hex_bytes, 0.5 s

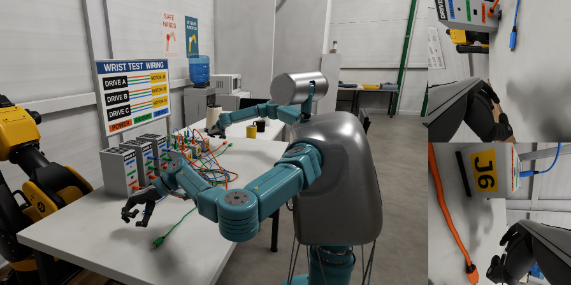R 15 487 1656, 29 71 64, -91 0 41, 15, tips 17 26 107, 17 68 108, 6 44 74. L -261 484 711, -34 70 -62, 88 0 -48, 15, tips 17 -26 106, 17 -68 108, 6 -43 74. Base. Camera 530, 0 30 95, 100 2 0

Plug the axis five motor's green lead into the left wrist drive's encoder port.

8028067FE800800800D81800800800800800800800800800800800800800800800D8380080080080080080080080080039B7E380D
